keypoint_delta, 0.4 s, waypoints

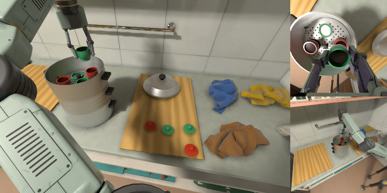R -242 245 512, 1 100 0, 85 -1 53, 49. Base. Camera 559, 0 69 72, 100 0 0

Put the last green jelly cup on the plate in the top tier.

R432540514500499505492501499 B500500500
